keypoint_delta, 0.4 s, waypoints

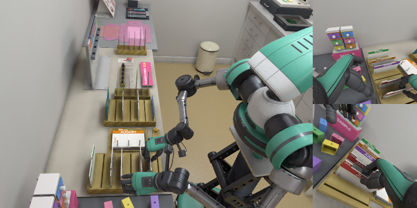R 52 929 683, -15 99 -1, -99 -15 -7, 0, tips 15 39 125, 24 55 126, 6 55 126, -10 40 66, -21 39 59. L 6 830 526, -10 83 55, 99 1 16, 96, tips 15 12 123, 21 -106 124, 4 -106 125, -13 -107 122, -28 -104 102. Base. Camera 1001, 6 65 75, 100 -9 0

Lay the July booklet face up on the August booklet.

R500486500495500500504501500t502520492i498493496m499490495r500500495l501501496 L500500500 B500500500
